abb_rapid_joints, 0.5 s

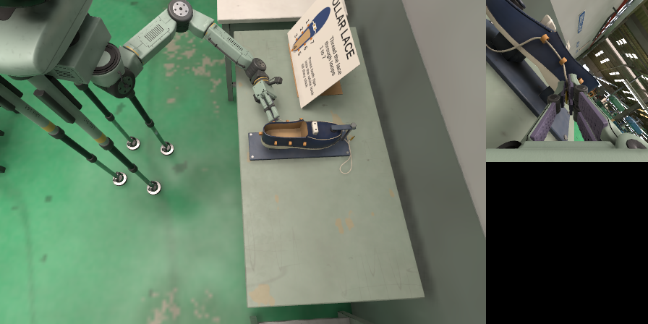R joints -70 94 113 92 -31 49 74, 817 32 95, 46 -88 7, -59 -25 77, 4. Torso joints 606. Base. Camera 809 -526 1024, -7 35 -93, 98 21 0
MoveAbsJ [-70.4,93.9,112.6,91.6,-30.7,49.3,74.4], vmax, fine, tool0;
g_MoveTo 4.2;
Set_torso [606.3];
Set_base [0.0,0.0,0.0];

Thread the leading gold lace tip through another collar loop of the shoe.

MoveAbsJ [-73.7,98.6,112.0,100.4,-41.2,37.9,63.5], vmax, fine, tool0;
g_MoveTo 0.0;
Set_torso [603.6];
